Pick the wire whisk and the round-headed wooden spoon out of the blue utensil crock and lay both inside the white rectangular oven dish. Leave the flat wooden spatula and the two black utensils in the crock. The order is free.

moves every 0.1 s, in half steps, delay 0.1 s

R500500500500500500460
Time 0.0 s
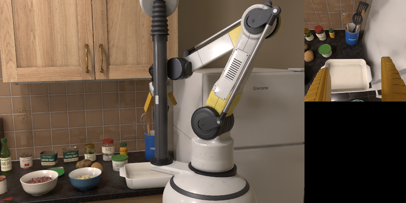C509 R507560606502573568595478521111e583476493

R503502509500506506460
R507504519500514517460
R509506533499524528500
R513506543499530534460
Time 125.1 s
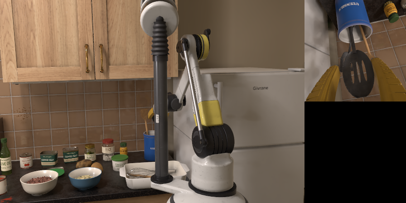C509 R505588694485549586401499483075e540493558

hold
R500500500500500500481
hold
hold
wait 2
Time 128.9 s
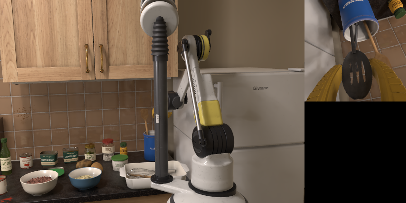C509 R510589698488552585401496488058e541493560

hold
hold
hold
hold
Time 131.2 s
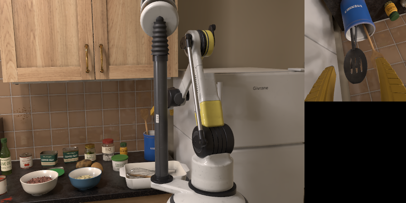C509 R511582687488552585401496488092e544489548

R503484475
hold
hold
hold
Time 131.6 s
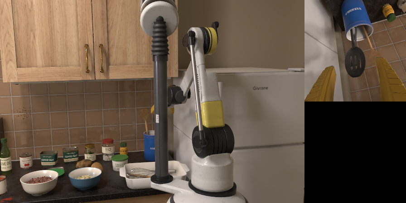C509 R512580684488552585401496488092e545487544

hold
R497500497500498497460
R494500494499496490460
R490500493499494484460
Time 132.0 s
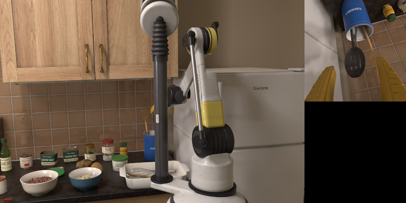C509 R511580683488552584401497487092e545487544

R488500490498492480500
R480504488496488476460
R476506487495484469460
R476508487497484467471
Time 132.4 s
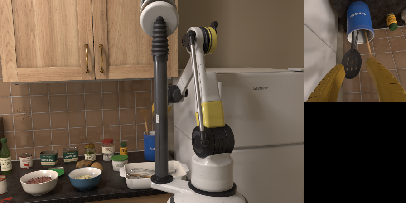C509 R508581681490555583403512480046e544487543

R475510485495482466500
R476512487495484466500
R475512488495482466500
R476512489495484466500
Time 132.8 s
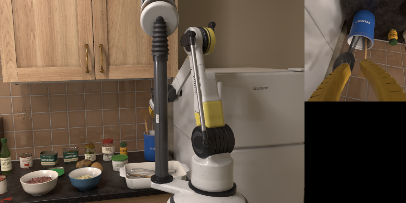C509 R503583678495560580412535468023e542487543

R478514491495484466500
R478514494494484464500
R477514497492482466500
R480512499494482467500
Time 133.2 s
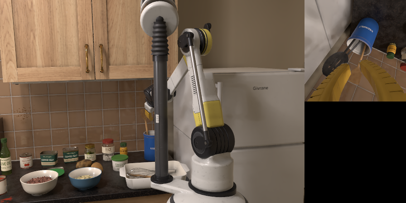C509 R498586677502564577430556455023e539489546

R482510501495484466500
R482510504495484466500
R480510508494484464500
R483510511495486466500
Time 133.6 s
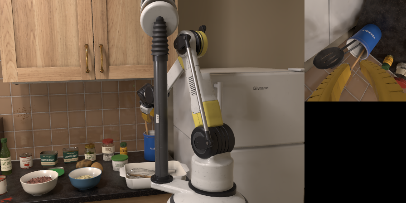C509 R494588677507566575449567446023e536490549

R481510512495484466500
R481508512495486466500
R483506514494486464500
R483504514494486464500
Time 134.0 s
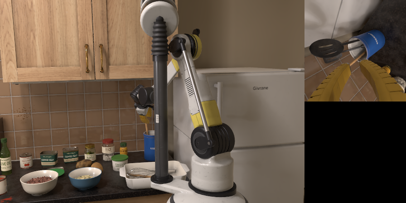C509 R491590680516566574473575439023e531493554

R484504515494488464500
R483504517495488463500
R483502517495488463500
R483500517495490463500
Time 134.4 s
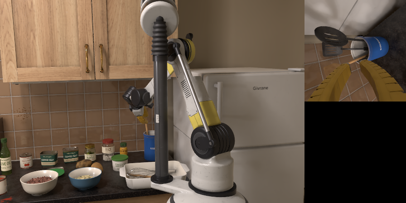C509 R487590683526563573499576435023e525496559

R483500517497490465500
R483500517495490463500
R484498518495492463500
R484498518494492462500
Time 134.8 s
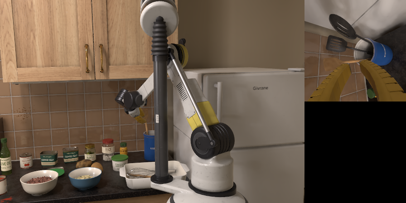C509 R484590687537558573523570432023e519501564

R484498518494494462500
R483496519494494462500
R483496519494496464500
R485496519492496463500
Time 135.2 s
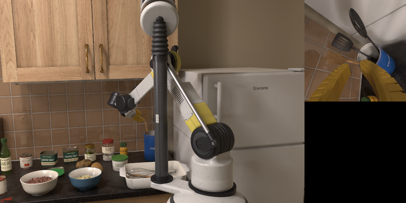C509 R480589691548550572544557431023e512508569

R485496522492496463500
R485496522491498462500
R485496522491498462500
R487496524490500463500
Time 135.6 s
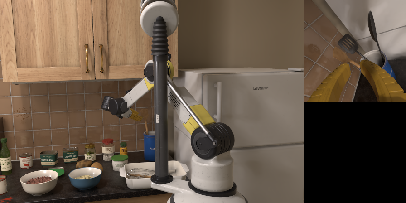C509 R477589695559540570558538429023e505517575

R488496525490500463500
R489498527490502463500
R489498527490502463500
R492498527490504466500
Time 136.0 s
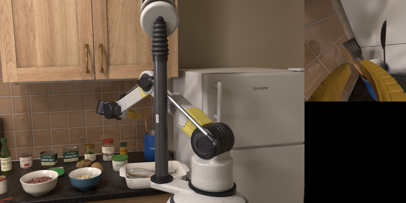C509 R475588700569529567565516426023e499528580

R495498527491504467500
R499500525491504470500
R501502524491504473500
R501502521492504477500
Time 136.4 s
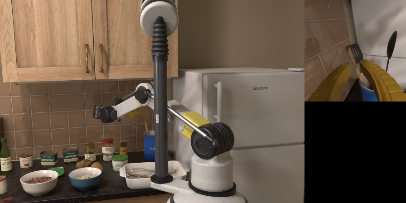C509 R474587706576518563564495424023e494542586

R501502518495502483500
R502502514496502487500
R504500510497502491500
R503500506499500496500
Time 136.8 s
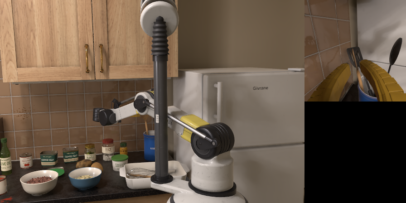C509 R474588709579512560561484422023e493552589

hold
hold
hold
R510502507500500497500
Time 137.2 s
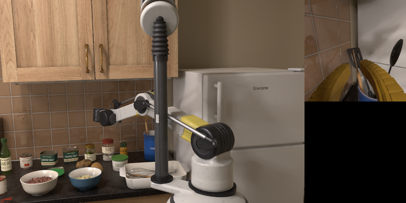C509 R475588710579511560561483423023e493553590

R521500513500498497500
R529502519500498497500
R528502521
R522502518
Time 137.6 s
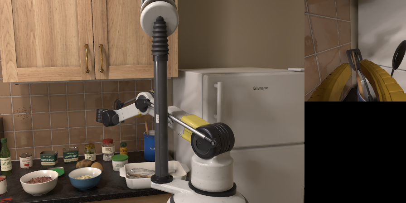C509 R479588713579509561561482423023e495552591

R518502513
R511500506
R504500504
hold
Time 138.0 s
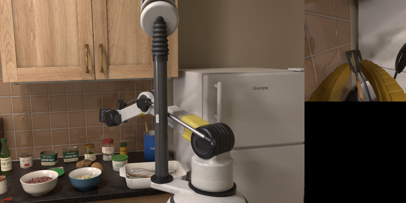C509 R482588715579509561561482423023e496552592

hold
R500500500500500500477
hold
hold
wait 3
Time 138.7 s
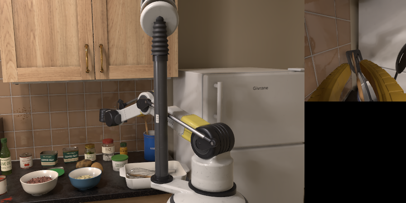C509 R482588715579509561561482423019e496553592

hold
hold
hold
hold
R500498497500498500500
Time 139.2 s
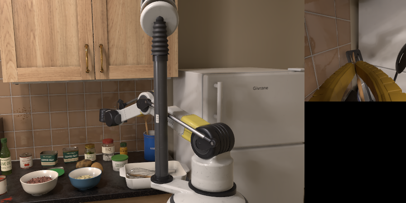C509 R482588715579509561561482423000e496553592

R500496494501496501500
R502492490503492503500
R505490487504490504500
R505492485504488504500
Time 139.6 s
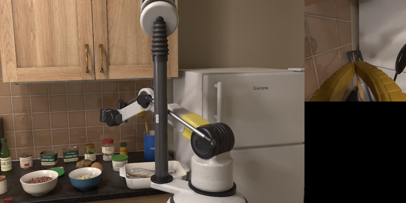C509 R482587714576509564565484426000e497548591

R506494483503488503500
R505496485503488503500
R505498485504488504500
R503498486504488504500
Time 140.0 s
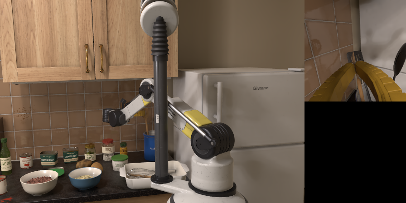C509 R483586710570509571572488431000e499537587

R502498487503488503500
R500500489503488503500
R498500486504488502500
R495500483506488500500
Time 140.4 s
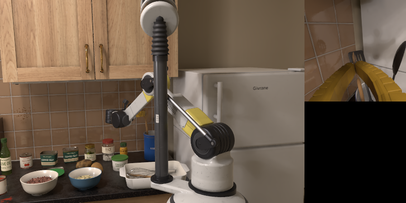C509 R483586707562508578578491439000e502529583

R492500480504488499500
R491502479504488496500
R491504476503490494500
R492504480503494494500
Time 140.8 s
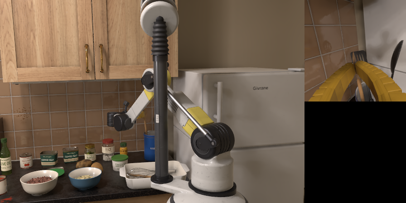C509 R482586703556505583583492445000e502526581

R496502487502496496500
R499502496
hold
R500500500
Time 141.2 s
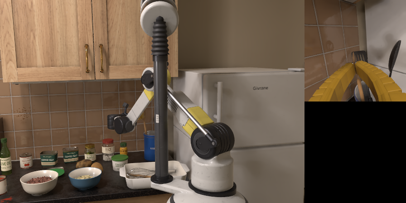C509 R481587701554503584584490447000e502525580

hold
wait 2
R499500501499500501500
R497502500
R497504500
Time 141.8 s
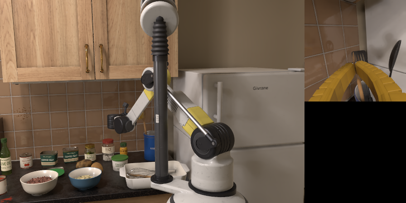C509 R481587701554503584584490447000e502525580

R499504499
R500504500
R500502500500500503500
hold
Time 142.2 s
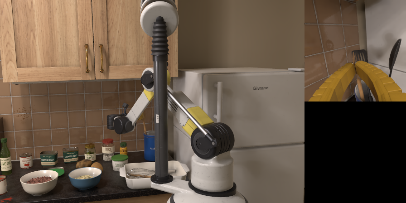C509 R481588701554503584584490447000e502525580

hold
hold
R500498500
R503496500
R503496500501498501500
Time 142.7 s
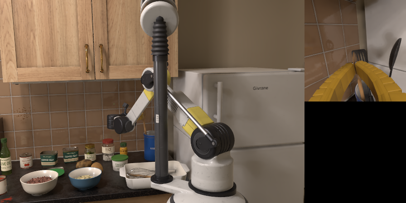C509 R481588701554504584584491447000e502525580

R503496500
R503498500
hold
R500504500
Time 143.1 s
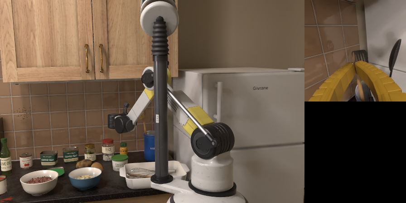C509 R481587701553504585585492448000e503524580

R500506500
hold
hold
hold
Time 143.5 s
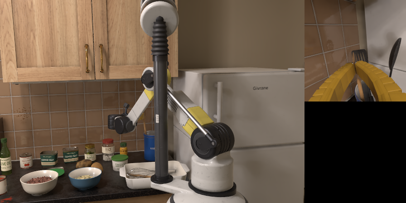C509 R481588701553504585585492447000e502524580

R499500499500500500511
hold
R500500500
hold
hold
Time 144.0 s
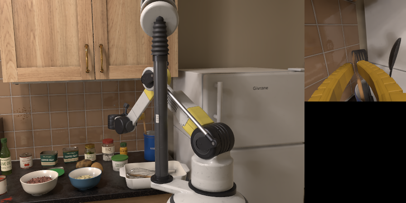C509 R481588701553504585585492447017e502524580

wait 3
R500500500500500500540
R500500500500500500540
R500500500500500500540
R500500500500500500540
R500500500500500500540
R500500500500500500540
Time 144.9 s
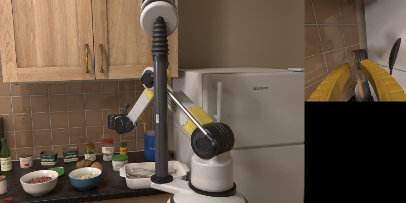C509 R481588701553504585585492447036e502524580

R500500500500500500539
hold
hold
hold
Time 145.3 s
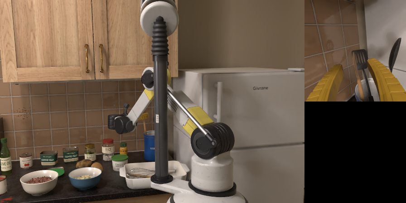C509 R481588701553504585585492447066e502524580

hold
hold
R497498497
R493494490
R489490483
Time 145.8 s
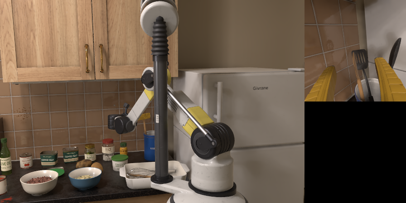C509 R481588701553504585585492447089e502524580

R486484480
R485472481
R485454484501500504500
R490438498500498508500
